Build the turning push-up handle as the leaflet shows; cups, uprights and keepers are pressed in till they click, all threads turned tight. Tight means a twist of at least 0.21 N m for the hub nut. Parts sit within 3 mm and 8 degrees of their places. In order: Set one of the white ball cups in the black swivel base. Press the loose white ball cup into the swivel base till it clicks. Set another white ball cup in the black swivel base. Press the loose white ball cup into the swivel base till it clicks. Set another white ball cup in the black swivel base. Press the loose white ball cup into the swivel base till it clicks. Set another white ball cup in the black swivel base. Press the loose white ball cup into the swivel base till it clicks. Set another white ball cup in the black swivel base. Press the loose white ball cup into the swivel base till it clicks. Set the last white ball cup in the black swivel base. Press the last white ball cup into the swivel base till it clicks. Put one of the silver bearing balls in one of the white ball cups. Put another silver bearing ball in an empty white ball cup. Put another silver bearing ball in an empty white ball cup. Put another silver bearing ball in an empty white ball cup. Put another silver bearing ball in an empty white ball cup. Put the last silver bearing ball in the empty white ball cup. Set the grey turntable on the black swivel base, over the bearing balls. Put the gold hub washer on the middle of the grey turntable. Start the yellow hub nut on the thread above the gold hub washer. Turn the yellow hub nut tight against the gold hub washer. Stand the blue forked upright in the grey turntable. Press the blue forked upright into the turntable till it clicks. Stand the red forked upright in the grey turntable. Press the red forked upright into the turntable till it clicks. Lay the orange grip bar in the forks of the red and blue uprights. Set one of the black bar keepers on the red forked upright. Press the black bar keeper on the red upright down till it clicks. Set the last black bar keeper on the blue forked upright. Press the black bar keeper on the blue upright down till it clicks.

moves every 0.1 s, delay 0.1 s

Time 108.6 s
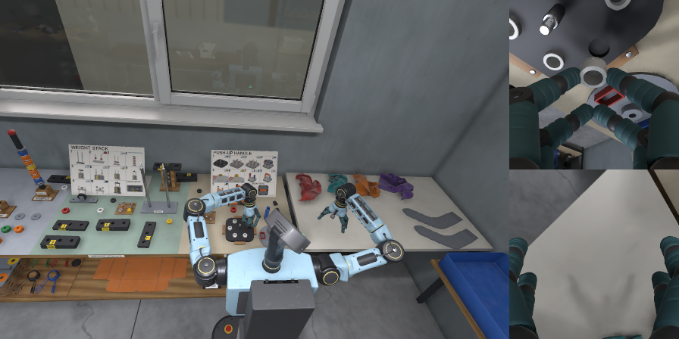C540 R625758473500600499420501560112t519434631i519566631m481566631r481434631e659725409 L525793488518597483566501575018t519516630i519482631m481492628r481507627e454731451

hold
L500504499
hold
hold
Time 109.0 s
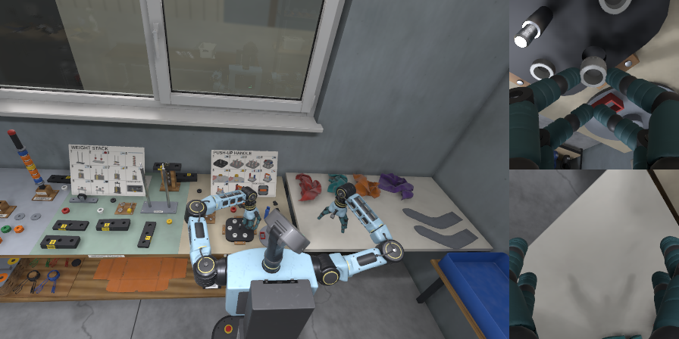C540 R625758473500600499420500560112t519434631i519566631m481566631r481434631e659725409 L526797488518597484566500575018t519516630i519482631m481492628r481507627e455733452

hold
Lt500493498
hold
hold
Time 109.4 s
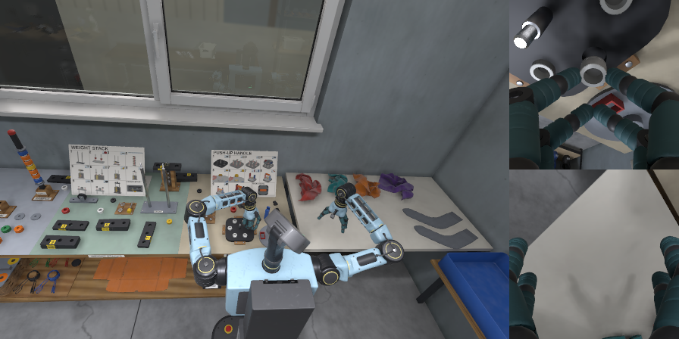C540 R625758473500600499420500560112t519434631i519566631m481566631r481434631e659725409 L526797488518597484566500575018t519516631i519482631m481492628r481507627e455733452

L498499499
hold
hold
hold
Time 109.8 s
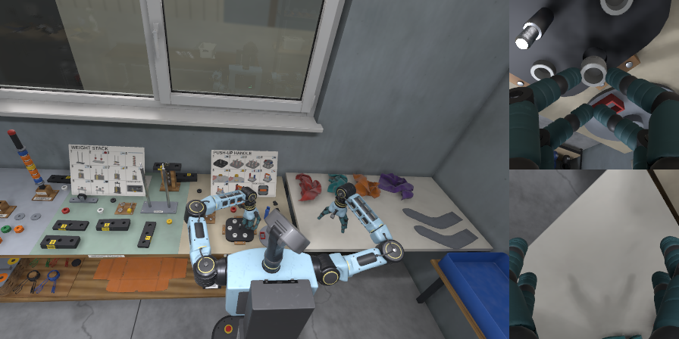C540 R625758473500600499420501560112t519434631i519566631m481566631r481434631e659725409 L525797488518597484566500575018t519517631i519482631m481492628r481507627e454733452

hold
L501504499504500505500
L502507499506500509500
L502509499506500508500
L501508499504500505500
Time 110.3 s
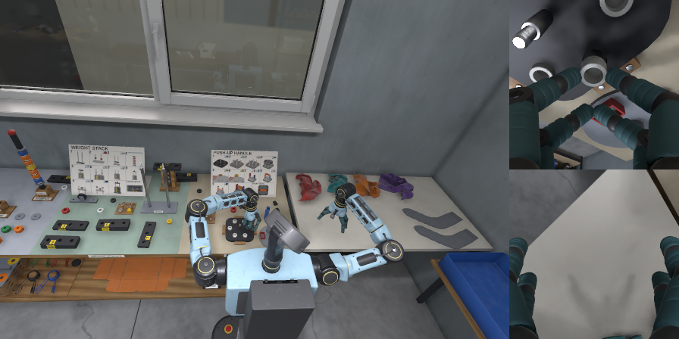C540 R625758473500600499420501560112t519434631i519566631m481566631r481434631e659725409 L526799488512599488566501575018t519517631i519482631m481492628r481507627e457732452

L500507499i500514494
L499505499
L499504499
hold
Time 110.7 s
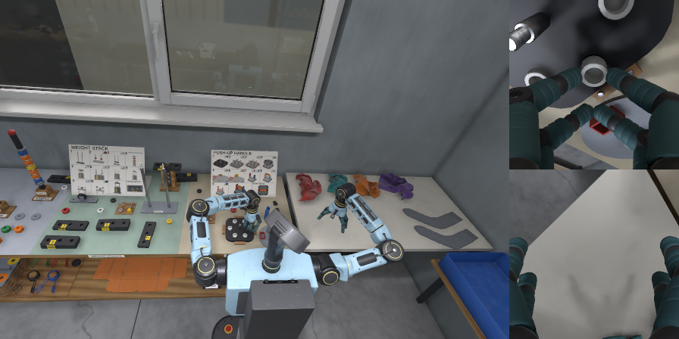C540 R625758473500600499420501560112t519434631i519566631m481566631r481434631e659725409 L526801488510599490566501575018t519517631i519483630m481492628r481507627e457732452

hold
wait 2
L499499499t500496499i500506498m500501500r500499500
Lt500499500i500500501m500501500r500501500
Lt500502500i500498500m500498500r500502500
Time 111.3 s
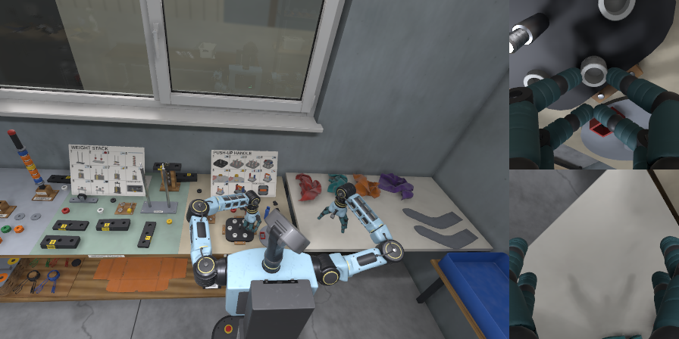C540 R625758473500600499420500560112t519434631i519566631m481566631r481434631e659725409 L526801488510599490566501575019t519517631i519482631m481492628r481507628e457732452

Lt500504500i500496500m500495500r500504500
Lt500505500i500496499m500495500r500505500
Lt500503500i500497500m500493501r500507501
Li500499500m500492502r500509502
